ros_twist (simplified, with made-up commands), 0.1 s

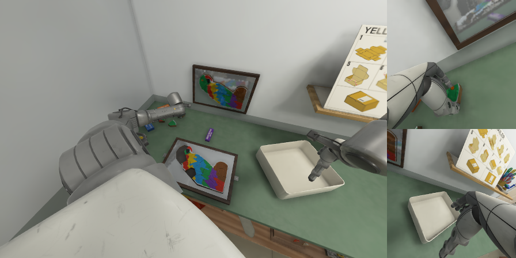R 561 -23 305, 0 0 -100, 100 0 0, 104, tips 9 -10 133, 25 112 135, 7 113 135, -11 113 131. L 550 733 23, 0 0 -100, -67 -74 0, 25, tips 14 -20 134, 16 -76 135, 7 -47 76, -11 -43 68. Base. Head 50 47. Camera 107 64 719, 44 52 -73, 77 -64 0

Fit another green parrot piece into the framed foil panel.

right_twist: {linear: {x: 0.000, y: 0.000, z: 0.000}, angular: {x: 0.00, y: 0.00, z: 0.00}}
right_gripper: {position: 0.104}
right_thumb: {thumb_x: 0.000, thumb_y: 0.000, thumb_z: 0.000}
right_index: {index_x: 0.000, index_y: 0.000, index_z: 0.000}
right_middle: {middle_x: 0.000, middle_y: 0.000, middle_z: 0.000}
right_ring: {ring_x: 0.000, ring_y: 0.000, ring_z: 0.000}
left_twist: {linear: {x: -0.011, y: -0.014, z: 0.066}, angular: {x: -0.01, y: 0.01, z: -0.26}}
left_gripper: {position: 0.010}
left_thumb: {thumb_x: 0.011, thumb_y: 0.003, thumb_z: 0.003}
left_index: {index_x: 0.000, index_y: 0.000, index_z: 0.000}
left_middle: {middle_x: 0.000, middle_y: 0.000, middle_z: 0.000}
left_ring: {ring_x: 0.000, ring_y: 0.000, ring_z: -0.014}
cmd_vel: {linear: {x: 0.000, y: 0.000}, angular: {z: 0.00}}
head: {pan: 0.00, tilt: 0.00}
